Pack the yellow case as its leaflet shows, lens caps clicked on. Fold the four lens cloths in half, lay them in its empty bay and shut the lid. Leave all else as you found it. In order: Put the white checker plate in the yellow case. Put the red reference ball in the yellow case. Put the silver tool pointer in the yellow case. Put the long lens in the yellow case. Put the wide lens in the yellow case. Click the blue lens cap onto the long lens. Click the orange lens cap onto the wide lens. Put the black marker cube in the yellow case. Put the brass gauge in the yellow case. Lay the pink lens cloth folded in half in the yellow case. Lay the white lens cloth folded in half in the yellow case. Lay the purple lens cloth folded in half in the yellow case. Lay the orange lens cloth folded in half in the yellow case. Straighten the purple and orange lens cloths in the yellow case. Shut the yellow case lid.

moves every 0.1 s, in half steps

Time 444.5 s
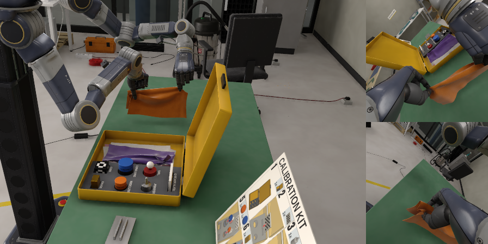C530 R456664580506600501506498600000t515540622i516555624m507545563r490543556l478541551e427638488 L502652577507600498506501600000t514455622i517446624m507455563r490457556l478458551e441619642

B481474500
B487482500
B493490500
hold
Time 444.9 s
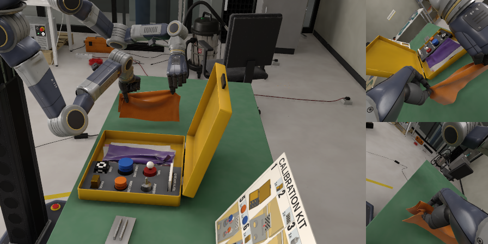C530 R451665573506600501506498600000t515540622i516555624m507545563r490543556l478541551e420638481 L496652571507600498506501600000t514455622i517446624m507455563r490457556l478458551e434619634

hold
hold
hold
hold
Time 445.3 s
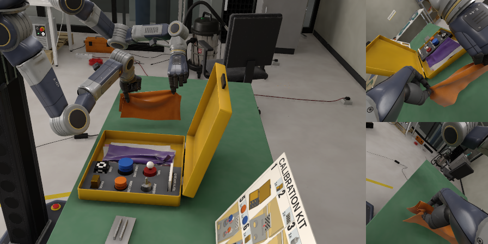C530 R451665574505600501506499600000t515540622i516555624m507545563r490543556l478541551e420638481 L497652572507600498506502600000t514455622i517446624m507455563r490457556l478458551e434619634

L496496496
hold
hold
hold
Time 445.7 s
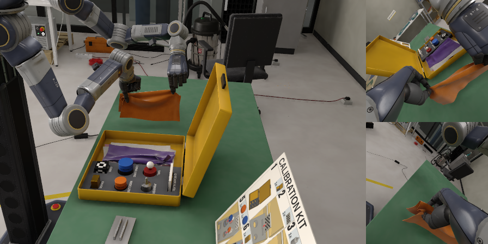C530 R451665574505600501506499600000t515540622i516555624m507545563r490543556l478541551e419638481 L497652572507600498506501600000t514455622i517446624m507455563r490457556l478458551e434619634

hold
hold
hold
hold
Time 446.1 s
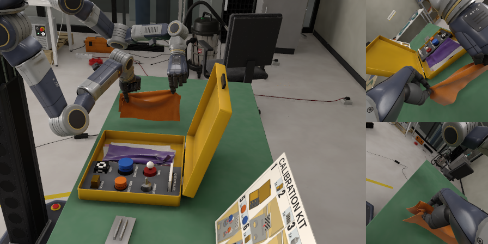C530 R451665574506600501506499600000t515540622i516555624m507545563r490543556l478541551e420638481 L497652572507600498506501600000t514455622i517446624m507455563r490457556l478458551e434619634

hold
hold
hold
hold
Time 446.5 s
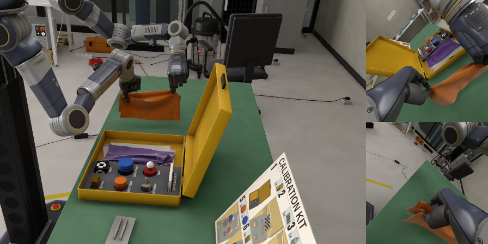C530 R451665574505600501506499600000t515540622i516555624m507545563r490543556l478541551e420638481 L497652572507600498506501600000t514455622i517446624m507455563r490457556l478458551e434619634

hold
hold
hold
hold
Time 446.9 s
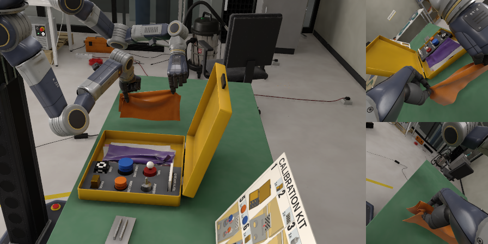C530 R451665574505600501506499600000t515540622i516555624m507545563r490543556l478541551e420638481 L497652572507600498506501600000t514455622i517446624m507455563r490457556l478458551e434619634

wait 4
R497500494 L497498492
R495500487 L495500485
R494500478 L495500473
R493500469 L493500463
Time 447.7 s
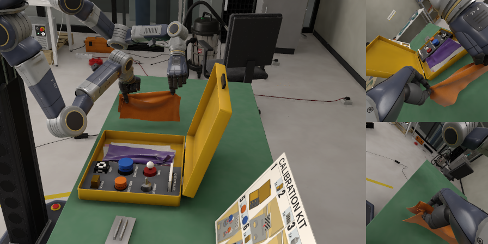C530 R450665572506600501506498600000t515540622i516555624m507545563r490543556l478541551e417639479 L497652569507600498506501600000t514455622i517446624m507455563r490457556l478458551e434620633

R495500462 L492500454
R493500458 L491500448i505528484
R493500458 L493502446
R493502458 L493502446
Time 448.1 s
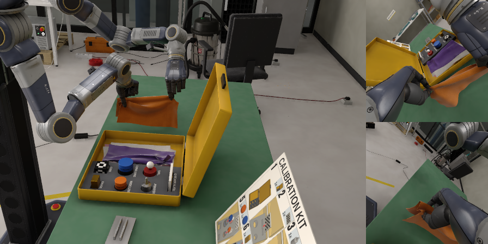C530 R450665564506600501506498600000t515540622i516555624m507545563r490543556l478541551e410642476 L495653560507600498506501600000t514455622i517446624m507455563r490457556l478458551e437621629

R492502456 L491500448t506473486e519496482
R492500456 L490500447i505528484
R493500458 L491502448
R493502458 L493504446
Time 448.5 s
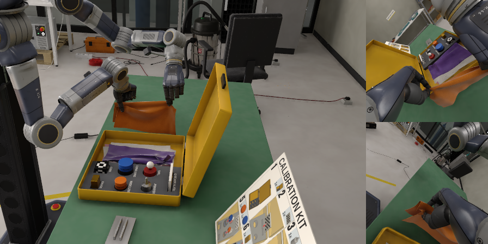C530 R448665554506600502506498600000t515540622i516555624m507545563r490543556l478541551e400645474 L494653546507600498506501600000t511454622i517447624m507455563r490457556l478458551e441620624

R493504458 L494506448
R493504458 L493508449
R493506458499500501500 L494512451496500502500
R492508459496500502500 L496516452496500504500
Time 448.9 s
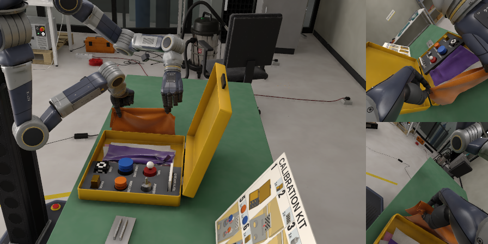C530 R447666545505600502506498600000t515540622i516555624m507545563r490543556l478541551e390647476 L493656535506600497506502600000t511454622i517447624m507455563r490457556l478458551e444621618

R493510461492500503500 L496520452496500504500e516498471
R495512459490500505500 L496522455496500504500
R496514460490500505500 L497524456496500504500
R496514463489500503500 L497526456496500504500
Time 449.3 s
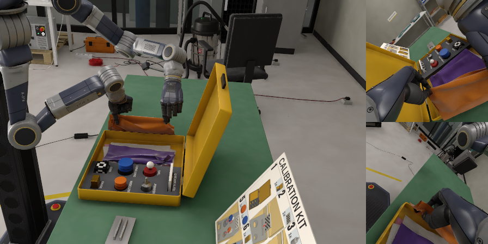C530 R446669536503600496506503600000t515540622i516555624m507545563r490543556l478541551e386648479 L492660526502600495506505600000t511455622i517447624m507455563r490457556l478458551e447621612

R495518465487500505500 L496528458497500503500
R495520465487500505500t504530485 L495530459497500500500
R495520465490500505500 L496532460497500500500
R495522465 L498532462
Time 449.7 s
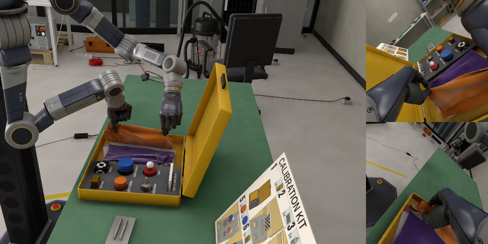C530 R446673527499599487506513599000t515540623i516555624m507545563r490543556l478541551e383648481 L491668515500600493506507600000t511455622i517447624m507455563r490457556l478458551e448623605

R496524466497500500500i506472485 L496532463
R496524466 L496534463
R496526466 L496534463
R496526469 L496534463
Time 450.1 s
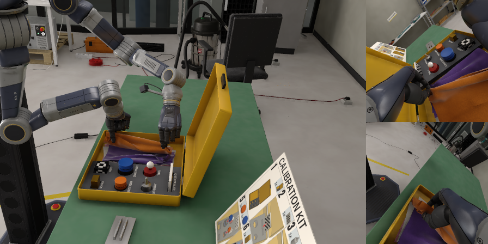C530 R445679520499599487506513599000t515540623i516554624m507545563r490543556l478541551e377648487 L491676507500600493506507600000t511455622i517447624m507455563r490457556l478458551e449623597

R496524472t504531485 L498532468
R497522477 L498526473
R497516486 L498518482
R497508492t504531484i506471484 L497510489
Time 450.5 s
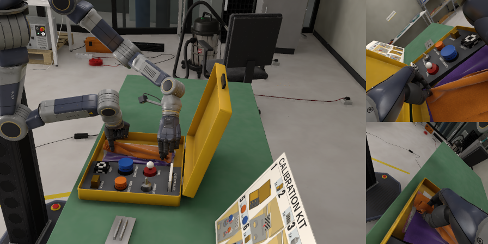C530 R445684515499599486506514599000t515540623i516555624m507545563r490543556l478541551e374648491 L491682501500600493506507600000t511455622i517447624m507455563r490457556l478458551e449624591

L498504496
R497500500 Le507492498
hold
hold
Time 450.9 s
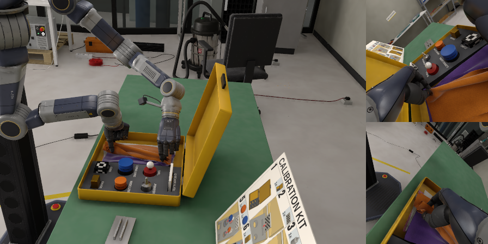C530 R445684514499599486506514599000t515540623i516555624m507545563r490543556l478541551e374647491 L491683500500600493506507600000t511455622i517447624m507455563r490457556l478458551e450623591

hold
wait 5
R497500497t504530485i506472485 L497500500t508474486
R497498494t503520491i504481491m500499503r500499502l501500501 L499502499t506485493i503518491m500501503r500501502l501501502
R497496492t501503499i501496499m500499504r500498507l501498506 L499502499t505502500i500502499m500501504r500502506l500501503
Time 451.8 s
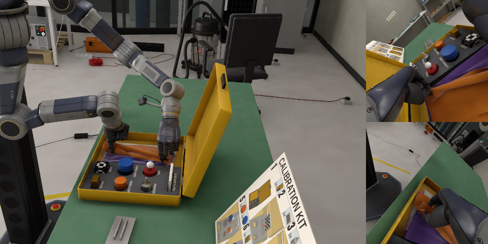C530 R445684514499599486506514599000t515540623i516555624m507545563r490543556l478541551e374647492 L490683500500600493506507600000t511455622i517447624m507455563r490457556l478458551e449623591

R498496490t500493501i499506501m500500507r500498508l501498507 L497500497t504511502i498493501m500500507r500502508l501503506
R497494489t500489501i499510501m500500505 L497500497t505515503i498489501m500500505l501502506
R497492486t500491501i499508501r500499503l500499502 L498498496t504512502i498491501r500500504l500501504
R498492484t500492500i499507500m499500502r500500502l500500502 L498496496t501507501i499494501m499500502l500500502
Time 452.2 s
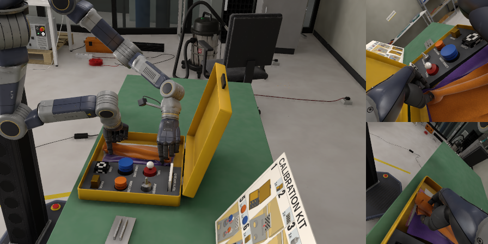C530 R445683511499599486506514599006t515532624i516562625m507544570r490541564l479539558e374647492 L490683500500600493506507600004t515467624i515439625m507456570r490460565l479461558e450623590

R498494482t500496500m499500502 L497494494t500502500i500498500m499500502l500500501
R498494482t500497500i500504500m500500502 L497494494m500500502
R497494480m500500502 L497494494m500500502
R498494479m500500502 L497494494
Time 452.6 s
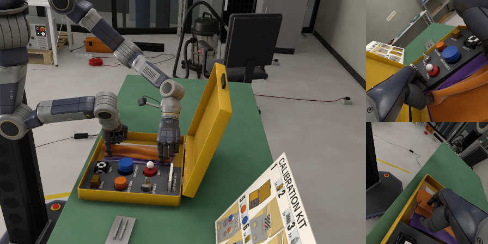C530 R445682507499599486506514599014t515527624i515567625m506544572r490541566l478539560e374647492 L490682498500600493506507600010t515470624i515436625m506456573r490459566l479461559e450622589

R498494479 L498492493
R497496477 L497490494i500501500m500501501
R495496479 L497490497
R497492480 L499488499
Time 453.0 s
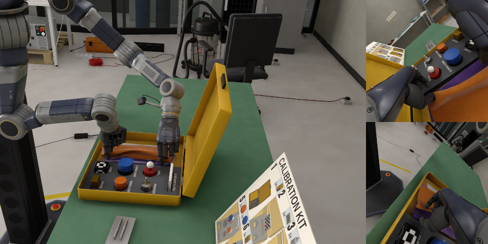C530 R444681502499599486506514599015t515526624i515568625m506544574r490541566l478539560e375647492 L490680497500600493506507600009t515471624i515436625m506457574r490459566l479461559e450621588

R497490483 L499484499
R498486487 L497482500
R497480492 L497480503
R497474494 L499474507
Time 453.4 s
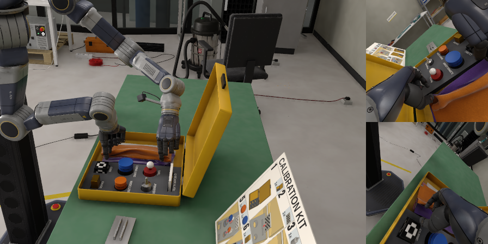C530 R444678499499599486506514599015t515526624i515568625m506544574r490541566l478539560e376648490 L490677497500600493506507600009t515471624i516437625m506457574r490459566l479461559e451621589

R499470499 L499470510
R499468507 L499470513
R499468510 L497470511
R497480509 L497480509
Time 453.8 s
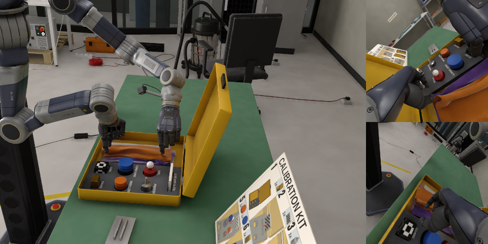C530 R444671499499599486506514599015t515526624i515568625m506544574r490541566l478539560e378648487 L490670499500600493506507600009t515471624i516437625m506457574r490459566l479461559e452620592

hold
hold
hold
hold
hold
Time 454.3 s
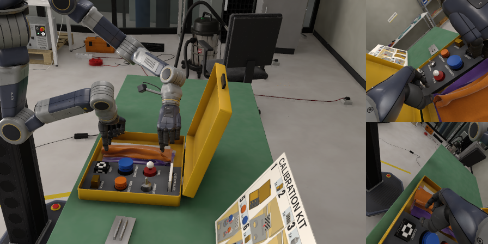C530 R444670500499599486506514599015t515526624i515568625m506544574r490541566l478539560e379648486 L490670499500600493506507600009t515471624i516437625m506457574r490459566l479461559e452620593

R499498501 L500498503
hold
R499500501
R499500501
hold
L496500502i500499500
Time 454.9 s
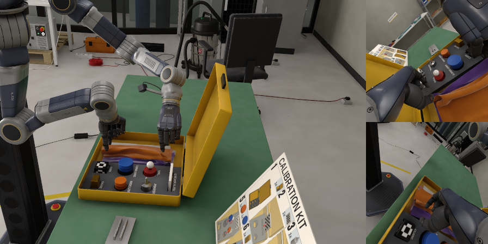C530 R444670500499599486506514599015t515526624i515568625m506544574r490541566l478539560e379648486 L491670499500600493506507600009t515471624i516437625m506457574r490459566l479461559e452620593

R499500504 L496500504
R500500508503500500500t500499500 L495500509t500502500i500498500
R502502516 L491502516
R503504523504500498500 L488506522501500501500t500504500i500496500
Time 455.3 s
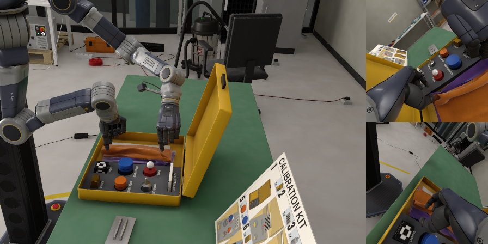C530 R445671501499599487506513599015t515526624i515568625m506544574r490541566l478539560e379648486 L490670501500600493506507600011t515472624i516435625m506457574r490459566l479461559e451621595

R505504530507500498500 L485506524
R505506532508500500500t500499500i500501500 L484508529t500504500i499495500
R505508532508500500500 L484510529501500499500t500503500e489510526
R507512531507500498500 L487514526
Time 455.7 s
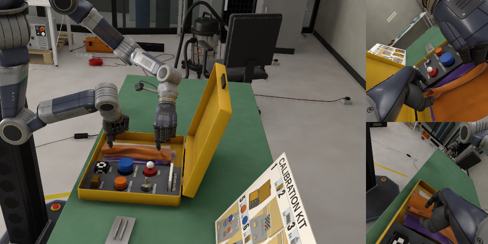C530 R446672508499600493506507600016t515525624i516569625m506544574r490541566l478539560e379648486 L487672507500600494506506600018t515476624i515430625m506457574r490459566l479461559e448623600

R505518524504500498500 L489522520
R502526518503500500500 L490528513t500501500
R499532510 L495530506
R497534503 L497532503
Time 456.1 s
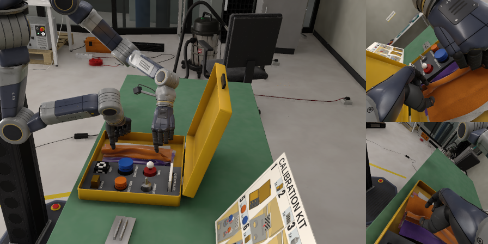C530 R447678513499600495506505600017t515525624i516569625m506544574r490541566l478539560e378648487 L485678510500600494506506600019t515477624i515429625m506457574r490459566l479461559e445626602

R497530500 L499528501
R500524500 L497524500
R500518500 L499516499
R497512500 L499510499
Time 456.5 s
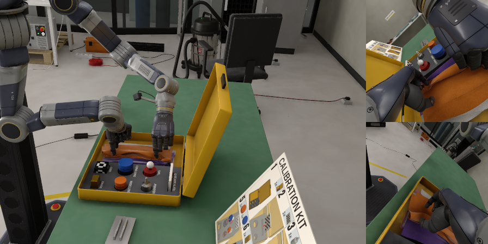C530 R447684513500600495506505600017t515525624i516569625m506544574r490541566l478539560e376648489 L485684510500600494506506600019t515477624i515429625m506457574r490459566l479461559e444628600

R497508500 L499506501
R497506500 L499506501
R499506501 L499506501
R500506500 L497504500
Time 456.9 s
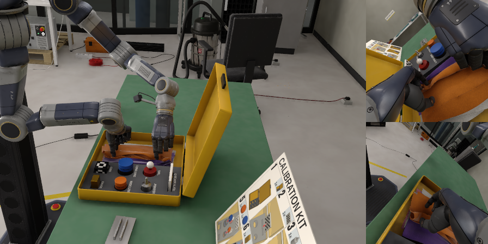C530 R447686513500600495506505600017t515525624i516569625m506544574r490541566l478539560e376648490 L485685510500600494506506600019t515477624i515429625m506457574r490459566l479461559e444628600

R499504499 L499504501
R497502500
hold
R499500501
hold
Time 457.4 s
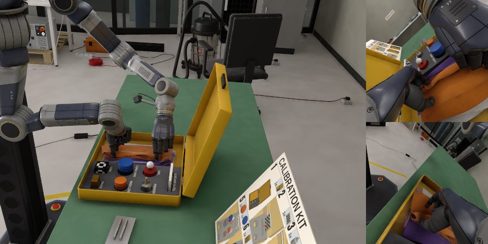C530 R447686513500600495506505600017t515524624i516569625m506544574r490541566l478539560e375648490 L485686510500600494506506600019t515477624i515429625m506457574r490459566l479461559e444628600

hold
R497502500 L499502499
R497504500
L497502500
R499504501 L499502501
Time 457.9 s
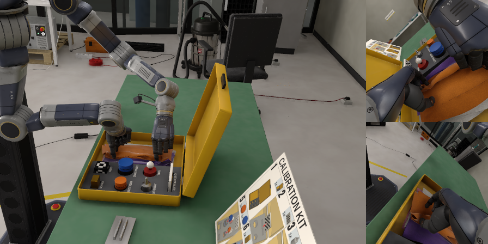C530 R447687513500600495506505600017t515524624i516569625m506544574r490541566l478539560e375648490 L485686510500600494506506600019t515477624i515429625m506457574r490459566l479461559e443628600

L499502501i500499501
Rt501501500i499500500
hold
hold
R499502499 L499502501497500500500
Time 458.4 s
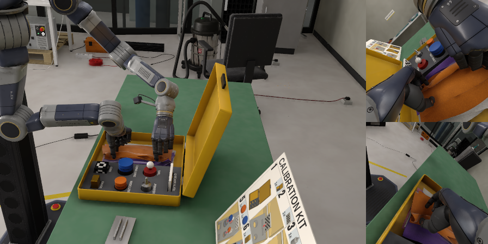C530 R447687513500600495506505600017t515524624i515569625m506544574r490541566l478539560e375648490 L485687510500600494506506600020t515477624i515429626m506457574r490459566l479461559e443628600

R497504500497500500500t501506499i501496499m500499499r500500499l500500499 L499504501493500502500i500501499
Rt501510498i501491498m500500497r500500497l501500497
Rm500500498r500500498l501500498 L499502501t500502501i499498500
R499502499t500503499i500497499
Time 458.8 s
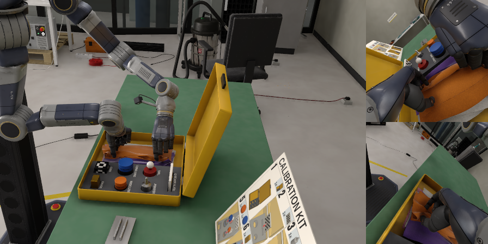C530 R447687513500600494506506600007t515531623i516562624m506544572r490541564l479539558e375648490 L485687510499600491506509599020t515478624i515429625m506457574r490459566l479461559e442629600

Rt500495501i500506501m500500502r500500501l500500501 L497502500501500499500t500504500i499495500
R500500497503500500500t500490501i499510502r500500502l500500502 Lt500505500
R498500496i499510502m500500502 L499504499503500500500t500505500i500496500
Rt500489501i499512501 Lt500507500i500495499
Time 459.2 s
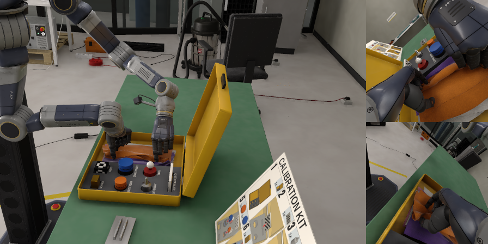C530 R447687512500600495506505600015t515525624i516567625m506544573r490541565l479539559e375648490 L485687510500600492506508599023t515479624i515425625m506457574r490459566l479461559e443629600

R499502499t500495501 L499502499t500509500i500494499
Rt500495500i500512500 Lt500510500i500494500
R499502499501500499500t500498500 L497502500501500501500t501511500i501493500
Rt500496500i500512501 L497502500t501510500
